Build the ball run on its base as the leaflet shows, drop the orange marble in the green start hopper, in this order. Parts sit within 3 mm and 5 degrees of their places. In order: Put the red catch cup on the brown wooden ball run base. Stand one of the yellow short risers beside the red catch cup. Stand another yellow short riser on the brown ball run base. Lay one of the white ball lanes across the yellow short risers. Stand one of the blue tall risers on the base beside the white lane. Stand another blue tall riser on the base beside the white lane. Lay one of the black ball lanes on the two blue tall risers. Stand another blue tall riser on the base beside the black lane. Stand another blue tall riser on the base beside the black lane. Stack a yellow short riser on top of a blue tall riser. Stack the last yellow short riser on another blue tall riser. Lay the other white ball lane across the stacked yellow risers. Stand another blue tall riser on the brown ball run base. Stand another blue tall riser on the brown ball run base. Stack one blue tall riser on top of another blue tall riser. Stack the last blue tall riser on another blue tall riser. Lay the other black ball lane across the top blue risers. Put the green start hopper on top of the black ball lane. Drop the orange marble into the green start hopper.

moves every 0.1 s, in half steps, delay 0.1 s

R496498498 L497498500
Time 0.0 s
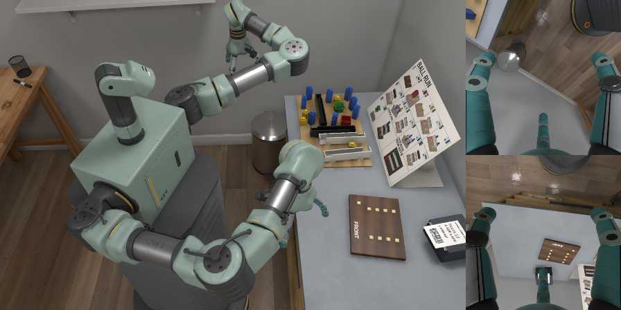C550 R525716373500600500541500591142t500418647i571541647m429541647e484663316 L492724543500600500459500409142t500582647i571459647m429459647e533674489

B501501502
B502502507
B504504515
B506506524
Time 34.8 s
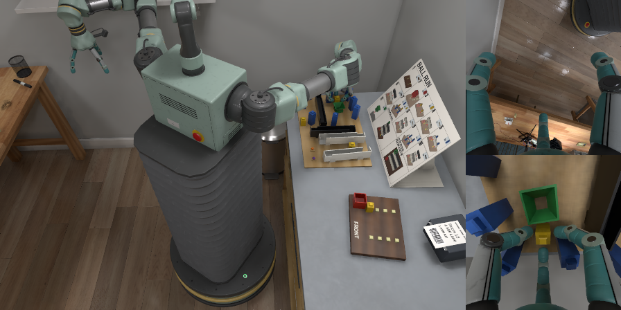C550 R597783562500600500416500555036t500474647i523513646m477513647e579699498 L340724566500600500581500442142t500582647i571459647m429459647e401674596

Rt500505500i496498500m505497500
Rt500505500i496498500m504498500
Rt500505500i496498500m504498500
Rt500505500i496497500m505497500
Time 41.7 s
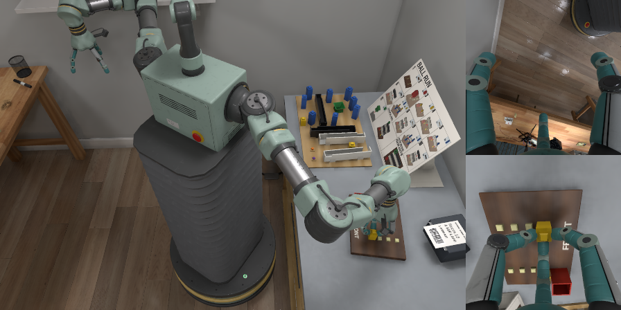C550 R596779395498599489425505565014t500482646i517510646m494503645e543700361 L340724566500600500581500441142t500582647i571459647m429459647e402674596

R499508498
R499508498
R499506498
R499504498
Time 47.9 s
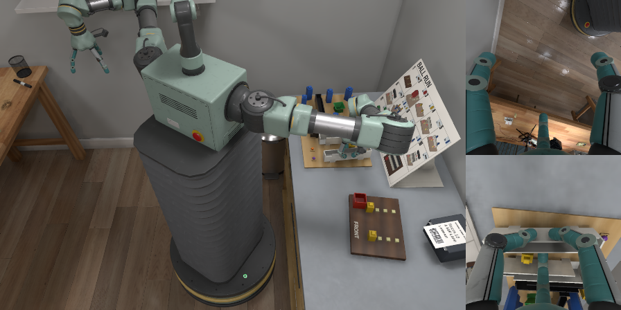C550 R592780479500600500410500544028t500480645i516508646m476513648e593689416 L340724566500600500581500442142t500582647i571459647m429459647e402674596

R499450496
R501420484500494500500
R502406466500484500500
R505424432501466502500
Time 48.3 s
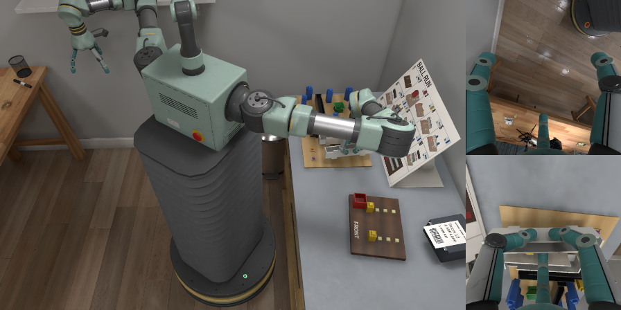C550 R592771477500600500409500542028t500480645i516508646m476513648e592687413 L340724566500600500581500442142t500582647i571459647m429459647e401674596

R509454400501448502500
R510482379501438502500
R512492370501432502500
R512496370501432502500e415538394
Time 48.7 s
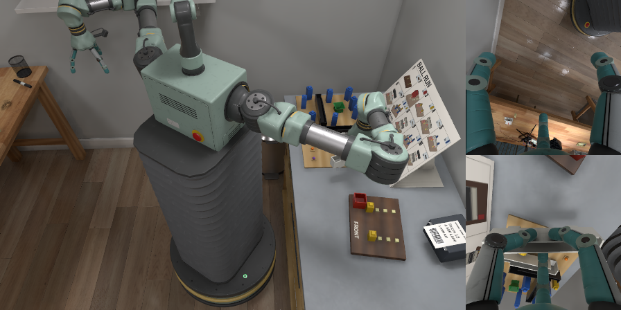C550 R594763460499600501401499513028t500480645i516508646m476513648e583690395 L340724566500600500581500442142t500582647i571459647m429459647e401674596

R512496370501430502500e412530403
R512496370501430502500e413524418
R512496370501430502500
R512496370501432502500
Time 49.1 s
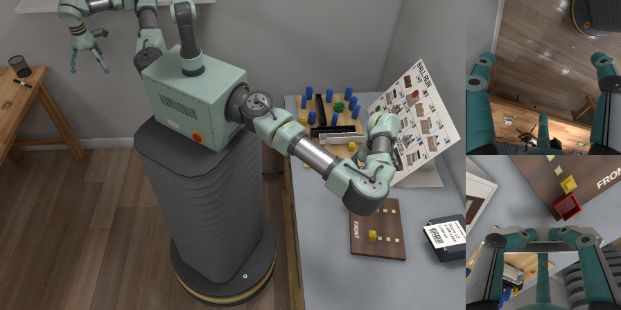C550 R596763438497600502404498472028t500480645i516508646m476513648e567696377 L340724566500600500581500442142t500582647i571459647m429459647e402674596

R512496370501432502500
R511496373503434500500
R511496383503436500500e440476462
R507510411502452499500e457488475
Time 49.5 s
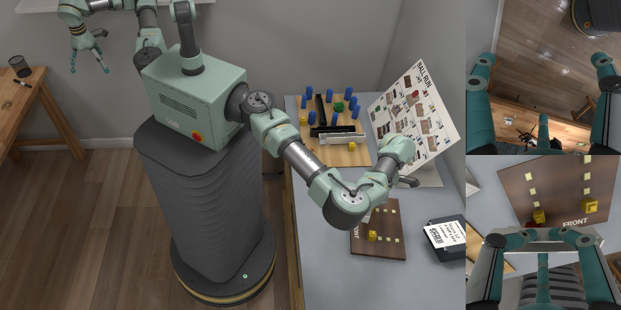C550 R598763416496600502423498437028t500480645i516508646m476513648e553693366 L340724566500600500581500442142t500582647i571459647m429459647e402674596

R503522443500468500500e475500486
R502522472e492504496
R500512490500494500500e500500500
R500502497
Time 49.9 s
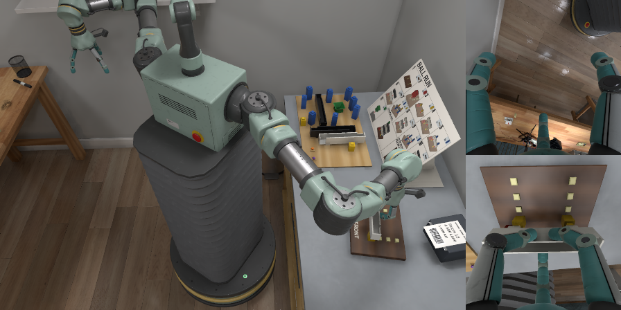C550 R599766406495600502436498423028t500480645i516508646m476513648e548692363 L340724566500600500581500442142t500582647i571459647m429459647e402674596

hold
hold
hold
hold
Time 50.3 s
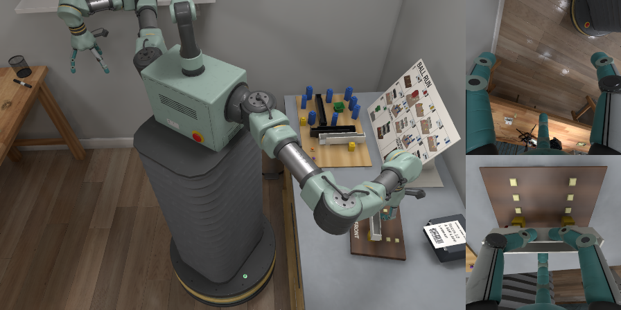C550 R599766406496600502436499423028t500480645i516508646m476513648e547692363 L340724566500600500581500442142t500582647i571459647m429459647e402674596

hold
R498498501
hold
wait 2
R499500498497500502500
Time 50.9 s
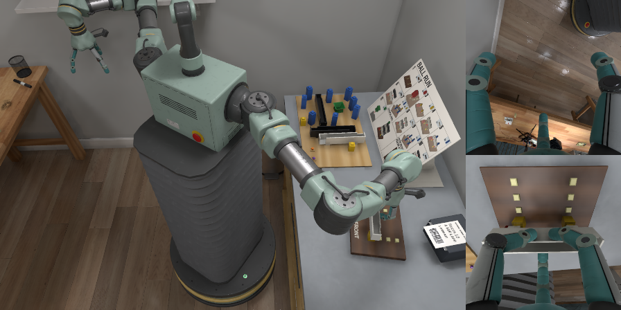C550 R599766406496600502436499423028t500480645i516508646m476513648e548692363 L340724566500600500581500442142t500582647i571459647m429459647e402674596

R500502500496500505500
R500506500
R500506500
R497508500
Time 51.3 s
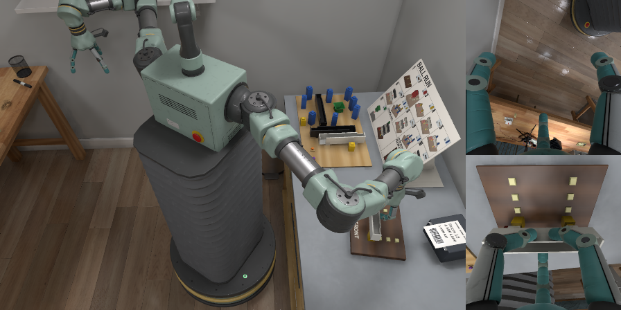C550 R599767406493600500436496423028t500480645i516508646m476513648e549692364 L340724566500600500581500442142t500582647i571459647m429459647e402674596

R497508500
R499508498500500500500
R499508498
R499506498
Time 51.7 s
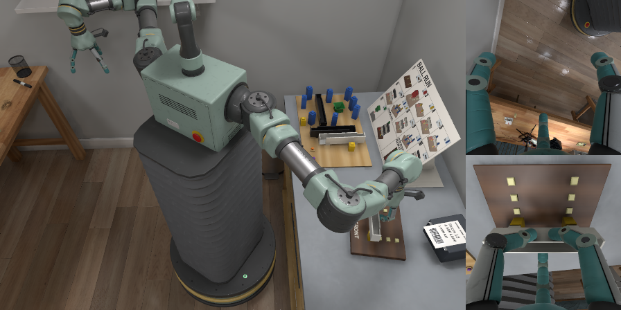C550 R599769406493600500436496423027t500480645i516508645m476513648e550692364 L340724566500600500581500442142t500582647i571459647m429459647e402674596

R499504498
hold
hold
Rt500499501i502502501m502500499
Ri500501501m501500500
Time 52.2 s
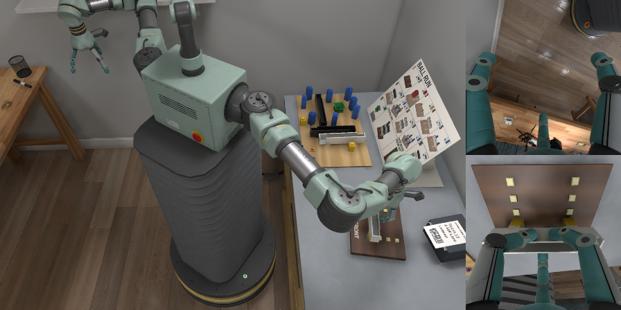C550 R599770406493600500436496423028t500480645i517508646m476513648e550692364 L340724566500600500581500442142t500582647i571459647m429459647e402674596

R499498498t500499500i501500500m499500500
Rt500499500i501501500m499500500
Rt500497499i502502499m498501499
Rt500496500i504503500m497502500
Rt500486500i511507500m492505499
Rt500488501i511507501m495503499
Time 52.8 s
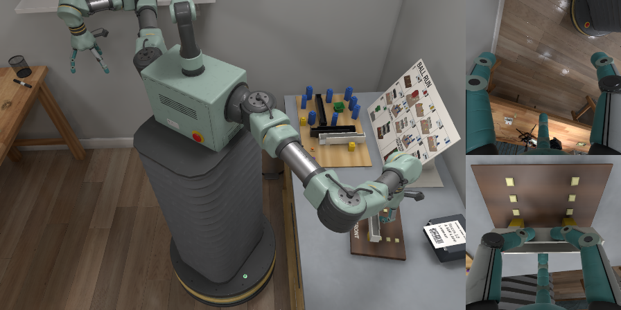C550 R599770406493600500436496423036t500476645i520510646m472515648e550692364 L340724566500600500581500442142t500582647i571459647m429459647e402674596

Rm498502499
R499496498i504504501
R497478500m501500500
R498454501e495488496
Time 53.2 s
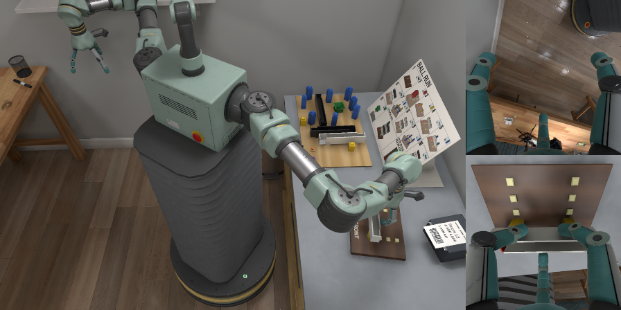C550 R599770406493600500436496423054t500465646i530517647m469518647e550692364 L340724566500600500581500442142t500582647i571459647m429459647e402674596

R496436525502494503500e508486504
R495432558503488508500
R492452595505480511500
R492478617507476512500
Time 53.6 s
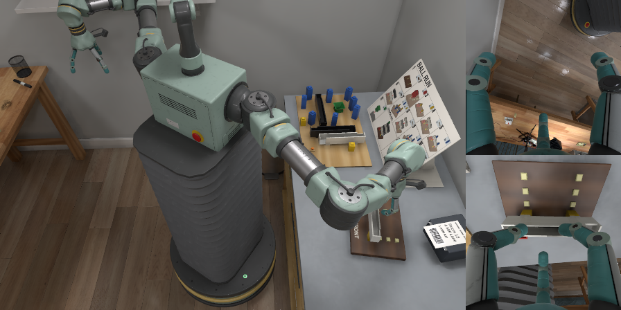C550 R599760412491600501439495421054t500465646i530517647m469518647e551690365 L340724566500600500581500442142t500582647i571459647m429459647e402674596

R491498630509472513500
R491504633511472515500e584512568
R489504631512472513500
R491504630512472513500
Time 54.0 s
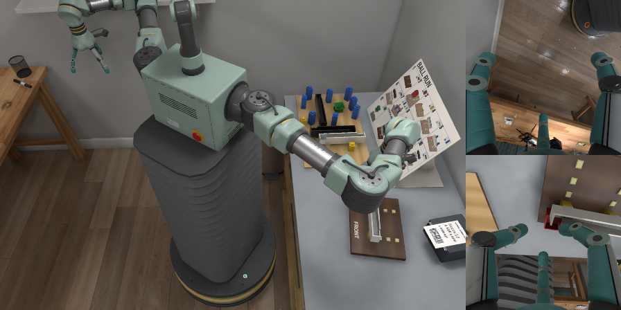C550 R597759435482598504454495412054t500465646i530517647m469518647e565689374 L340724566500600500581500442142t500582647i571459647m429459647e402674597

R491502630514472512500
R491504633514472512500
R489504634515472511500
R491504633515472511500
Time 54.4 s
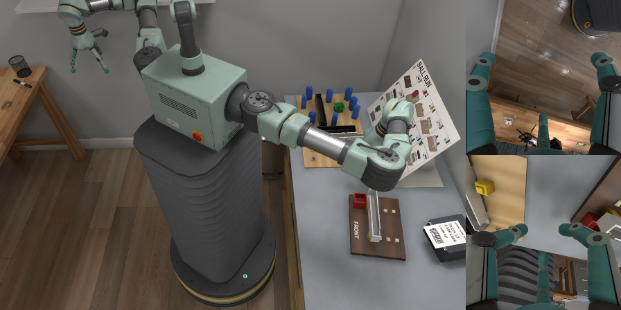C550 R596760458474596507470499405054t500465646i530517647m469518647e579689390 L340724566500600500581500442142t500582647i571459647m429459647e402674596

R491506633515474511500
R491506633515474511500
R491504633517474510500
R489504631517474510500
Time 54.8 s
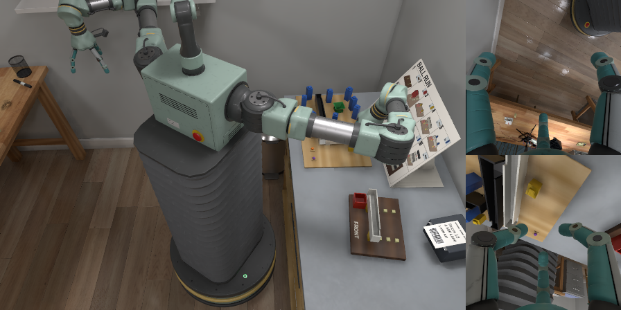C550 R594761482466593510486506401054t500465646i530517647m469518647e590689409 L340724566500600500581500442142t500582647i571459647m429459647e402674596

R489504631518474511500
R489506631518474511500e524508628
R491504630519476509500
R493504626519476509500
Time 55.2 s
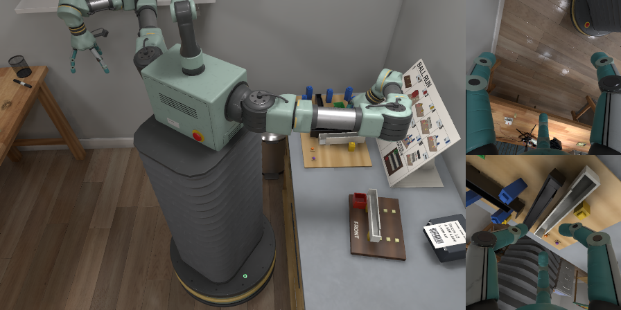C550 R592763506457589513501515401054t500465646i530517647m469518647e596690430 L340724566500600500581500442142t500582647i571459647m429459647e401674596

R492502607518480507500
R493502582514486505500
R495500548510492503500
R498500521
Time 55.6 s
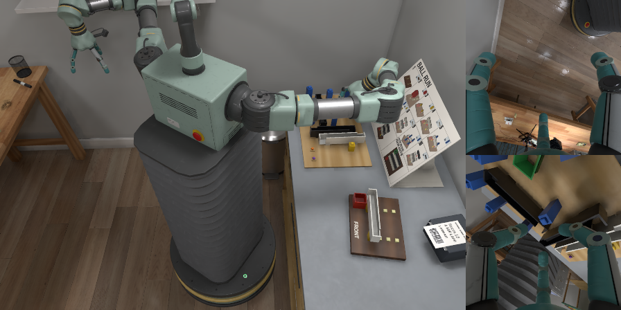C550 R591763524452586516512525404054t500465646i530517647m469518647e597693449 L340724566500600500581500442142t500582647i571459647m429459647e401674596

hold
hold
hold
hold
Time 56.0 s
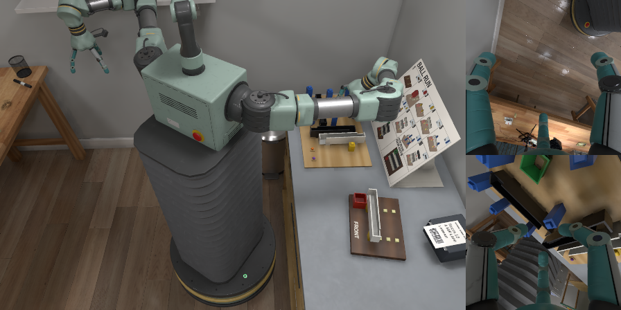C550 R591763526451586517512526404054t500465646i530517647m469518647e597693452 L340724566500600500581500442142t500582647i571459647m429459647e401674596

hold
hold
R499496496
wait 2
R500498497
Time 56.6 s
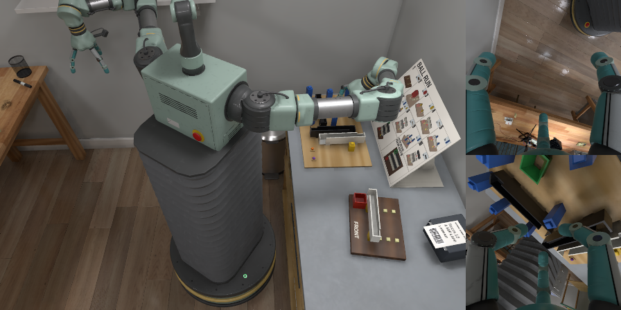C550 R591763526451586517512526404054t500465646i530517647m469518647e597693451 L340724566500600500581500442142t500582647i571459647m429459647e401674596

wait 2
R499514498t500506501i495497500m505497500
R499532498t500509501
R499550498t500504500
R498558497t500504500i496497500m505497500
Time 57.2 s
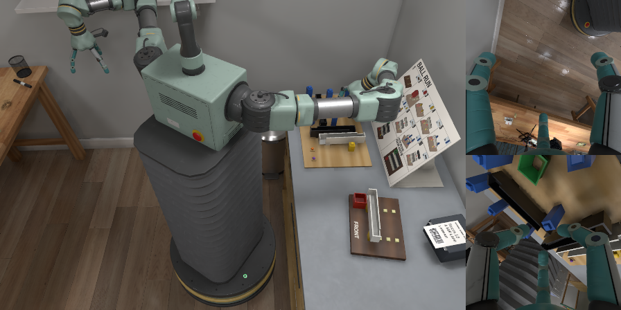C550 R591766526451586517512526404046t500470647i527516647m472516647e597694452 L340724566500600500581500442142t500582647i571459647m429459647e401674596

R499552498t500502499i498498499m502499499
R499542496t500508498i492495497m508496497
R499524498t500502499i497498499m503498499
Rt500505498i492496497m508495497
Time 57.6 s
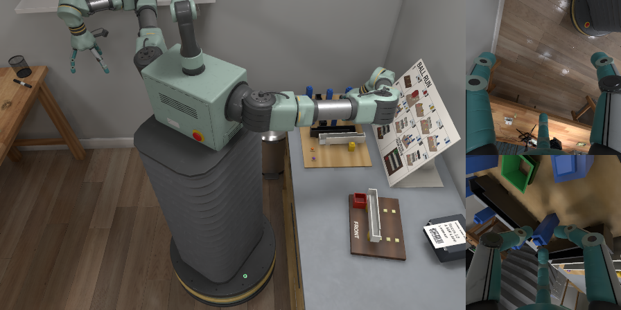C550 R591776526451586517512526404033t500476646i521512645m478513645e596700454 L340724566500600500581500442142t500582647i571459647m429459647e401674596

Rt500497502i502502502m498501502
hold
Rt500497501
Rt500504500i498498501m502499501
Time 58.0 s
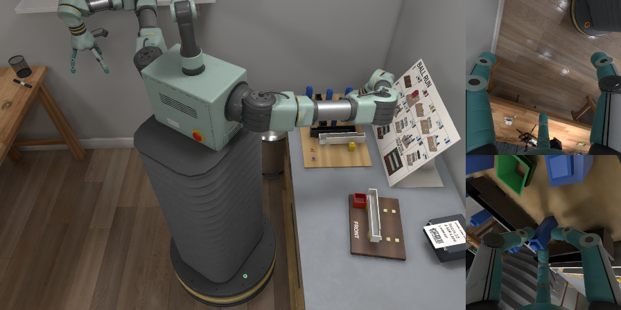C550 R591777526451586517512526404032t500475647i520512646m479512646e596700454 L340724566500600500581500442142t500582647i571459647m429459647e401674596

Rt500506500i496497500m504498500
Rt500505500i495497500m505497500
Rt500505500i495497500m505497500
Rt500506500i495497500m505497500
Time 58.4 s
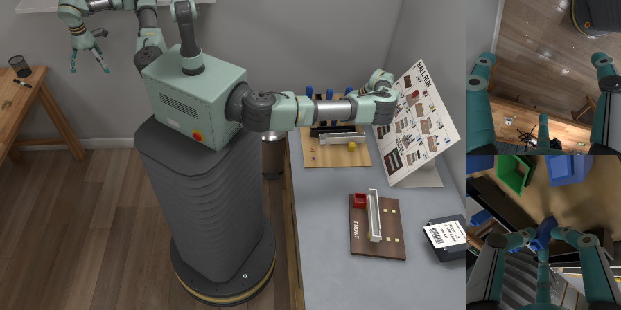C550 R591777526451586517512526404025t500480647i517510647m481511647e596700454 L340724566500600500581500442142t500582647i571459647m429459647e401674596

Rt500501500i495497500m500500499
Ri495497499
Rt500499499i495497500
Ri495497499
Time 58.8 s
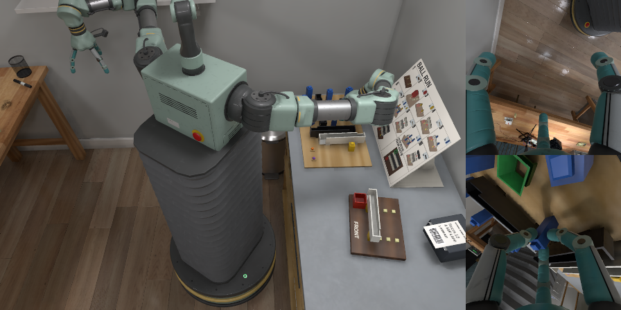C550 R591777526451586517512526404021t500480647i513507647m482511647e596700454 L340724566500600500581500442142t500582647i571459647m429459647e401674596

Ri495497500
Ri495497500
Ri495497500
Rt500504499i496498498m504498499
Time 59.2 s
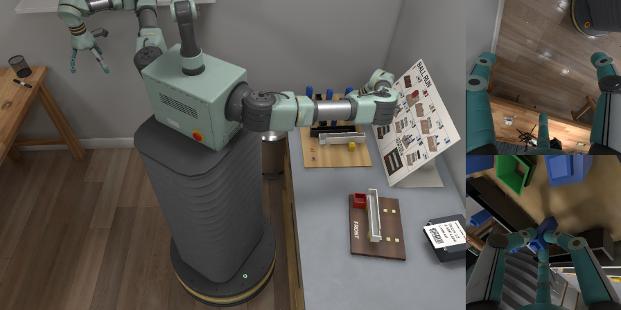C550 R591777526451586517512526404018t500480647i508504647m481511646e596700454 L340724566500600500581500442142t500582647i571459647m429459647e401674596

Rt500508497i493496494m508495496
Rt500510495i491495492m512493494
Rt500509496i492495494
Ri493496495m510493495
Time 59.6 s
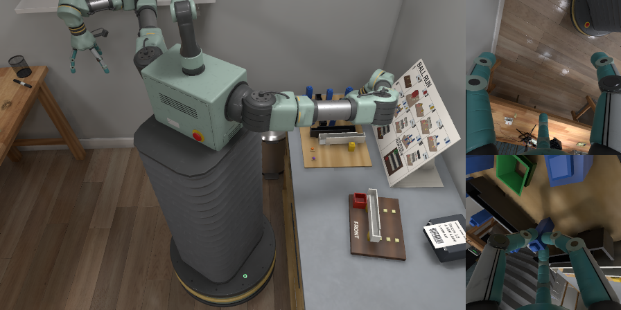C550 R591777526451586517512526404013t500482646i505503645m483511646e596700454 L340724566500600500581500442142t500582647i571459647m429459647e401674596

Rm510492495
hold
Ri492496495
R500494497t500509496m510491494
R500472497
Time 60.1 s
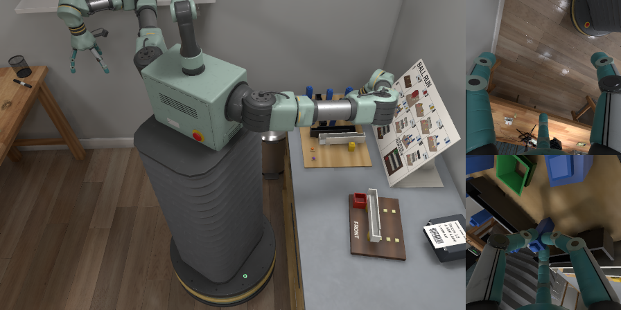C550 R591777526451586517512526404013t500482646i504503645m483511646e596700454 L340724566500600500581500442142t500582647i571459647m429459647e401674596

R499444496
R500408490
R504390478
R514404441499498498500
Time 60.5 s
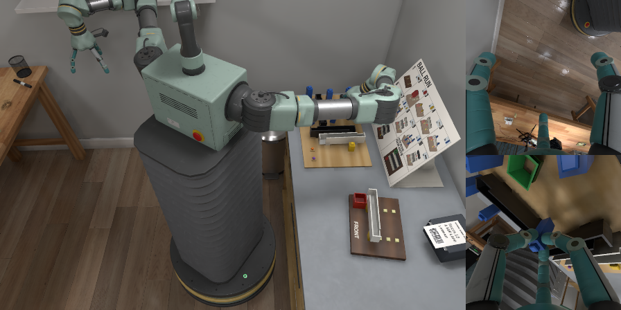C550 R591769525451586517512526404013t500482646i504503645m483511645e597696452 L340724566500600500581500442142t500582647i571459647m429459647e401674596

R521436403499496496500
R527466374499494496500i493496496
R530482364499494496500
R533490362498494497500t500508496i494497497m509491495
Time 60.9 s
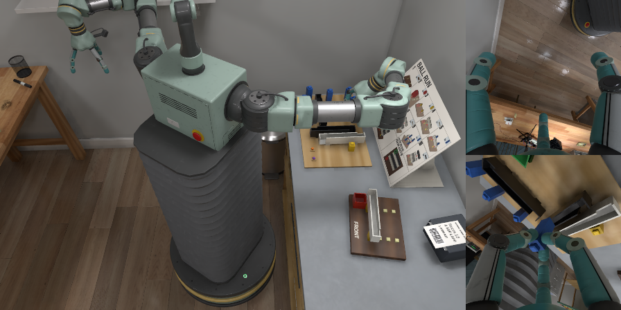C550 R594756512453587516515526404013t500482646i504503645m483511645e597689438 L340724566500600500581500442142t500582647i571459647m429459647e401674596

R532492363498494497500
R532490363498494497500
R530490364496496495500t500510496i493496496m511490494
R530490364496496495500t500509497i495497497m509491495
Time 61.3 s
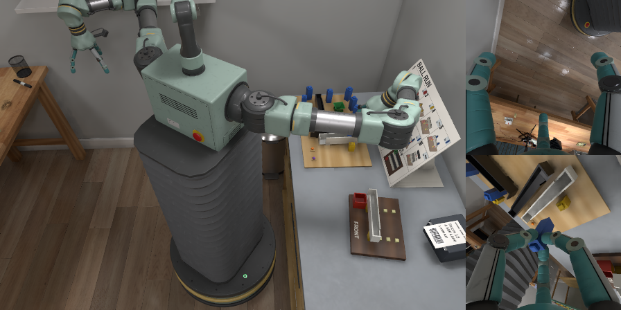C550 R600755488455588514518525405013t500482646i504503645m483510645e594688419 L340724566500600500581500442142t500582647i571459647m429459647e401674596

R530490364496494495500t500510496i493496496m511490494
R532490363498494497500t500511495i491496495m513489493
R532490363499494496500t500510495i493497496m511490494
R532490363499494496500t500511495i492496495m513489493
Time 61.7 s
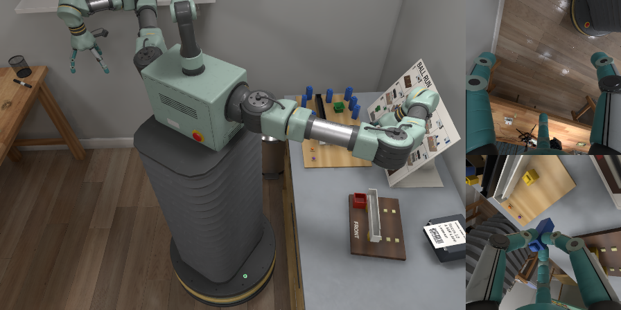C550 R606753464457590511522523405012t500482646i504503645m483510645e588688403 L340724566500600500581500442142t500582647i571459647m429459647e401674596

R529492363496494495500t500512494i491495494m514488492
R530492364496494495500m514488491
R528494366e465508456
R523504369498494497500e469508461
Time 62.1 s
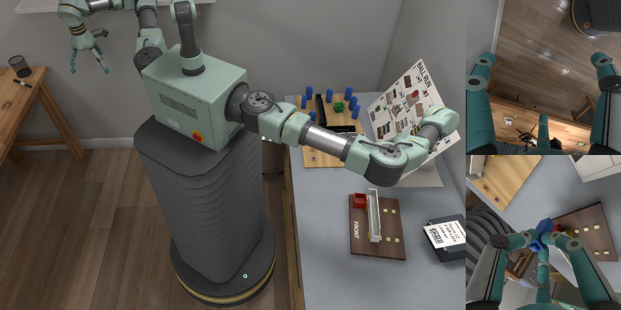C550 R611752440459591509525521406012t500482646i504503645m483510646e581689391 L340724566500600500581500442142t500582647i571459647m429459647e402674596

R516522379498496497500e471514467
R496558416498496497500e480514475
R477588458t500510495i494497496m512489493
R469594488t500509496i497498498m510491494
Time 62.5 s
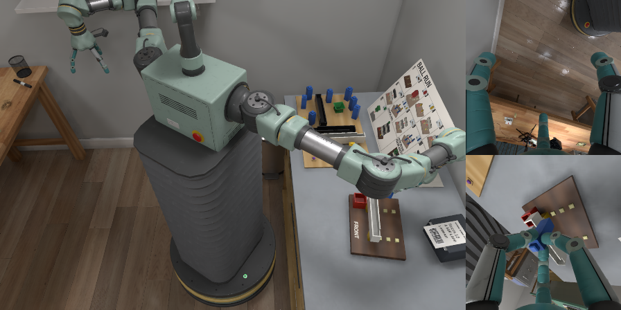C550 R615756419461592508528520406012t500482646i504503645m483510645e575691385 L340724566500600500581500441142t500582647i571459647m429459647e402674596

R471574501i495497497m511490494
R482542503t500511495i493496496m512489493
R491518501t500513494i491495494m514487491
Rt500511495i494497496m512489493
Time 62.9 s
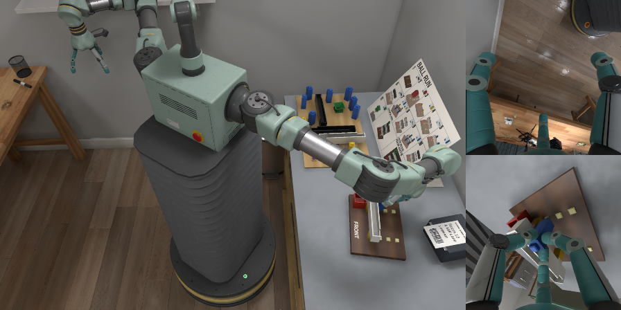C550 R610770418461592507529519406012t500482646i504503645m483510645e575693384 L340724566500600500581500442142t500582647i571459647m429459647e402674596

Rt500509496i497498498m510490494
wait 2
Ri496498498
R497496500
hold
R497496500
hold
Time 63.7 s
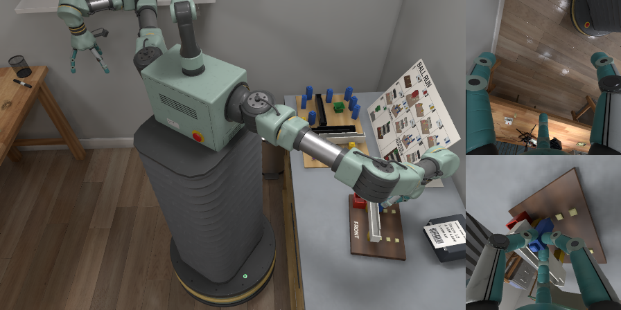C550 R610771418461592507529519406013t500482646i505503645m483510645e574693384 L340724566500600500581500442142t500582647i571459647m429459647e402674596

hold
R496498501502498496500
R494500502502498493500
R494502499
R496504498
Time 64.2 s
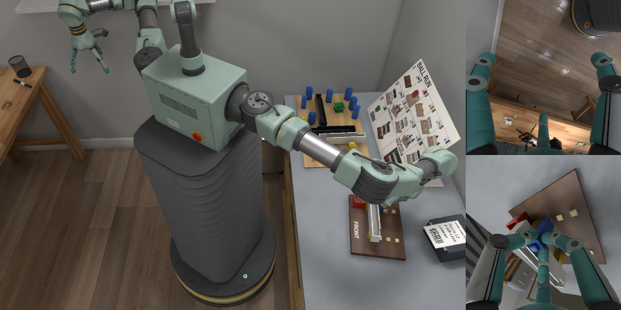C550 R610771419463593508530520407013t500482646i505503645m483510645e573693382 L340724566500600500581500442142t500582647i571459647m429459647e402674596

R498506497
R499508498
R498508501
R498508501
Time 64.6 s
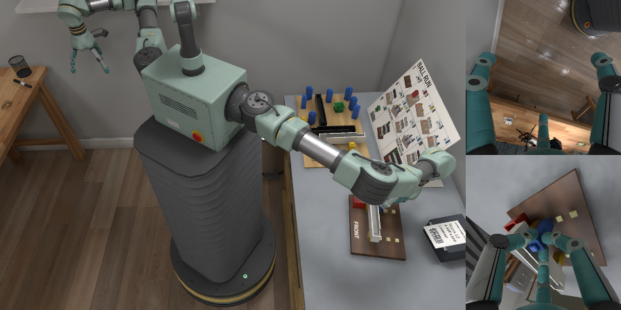C550 R610773418464593508530520407013t500482646i505503645m483510645e573693382 L340724566500600500581500442142t500582647i571459647m429459647e402674596

R497506500
R499504498
hold
hold
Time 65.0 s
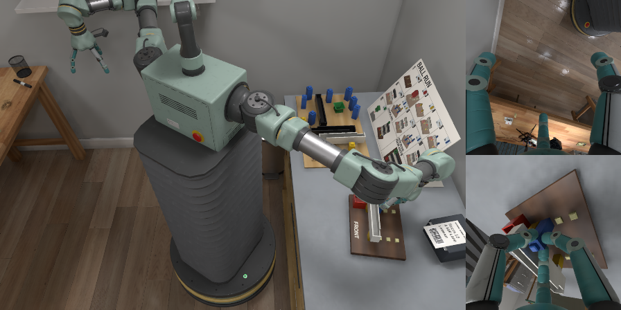C550 R610774419464593508530520407013t500482646i505503645m483510645e574693383 L340724566500600500581500441142t500582647i571459647m429459647e402674596

R497498500
R497498500499500498500
hold
hold
Rt500508497i497499499m508492496
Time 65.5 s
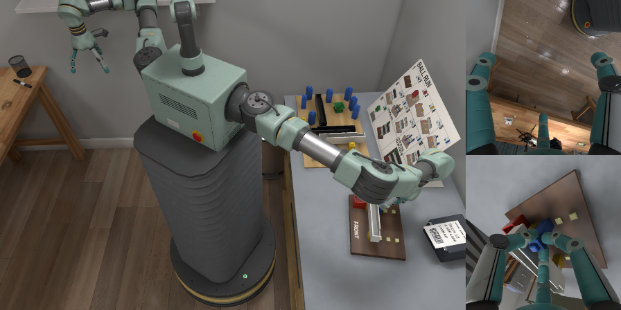C550 R610774419464593507530519407013t500482646i505503645m483510645e574693383 L340724566500600500581500442142t500582647i571459647m429459647e402674596

R499496498t500503499i499500500m503497499
Rt500499500i501500500m499500500
Rt500498500i502501500m498501500
Rt500497500i503502500m497501500
Rt500496500i504502500m497502500
Rt500493500i514508501m493503500
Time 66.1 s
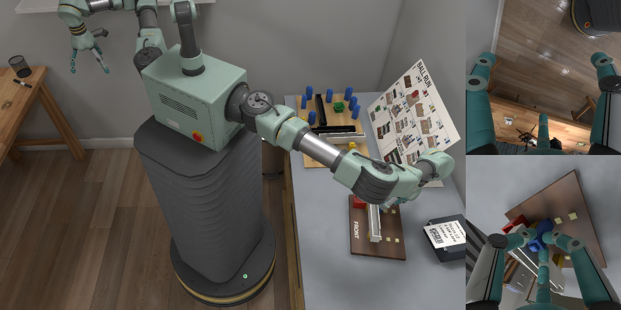C550 R610774419464593507530519406017t500480646i506504645m481512646e574693383 L340724566500600500581500442142t500582647i571459647m429459647e402674596

Rt500496500i514508501m495502500
Ri512507501m498500500
R497496500m502499500
R497478500
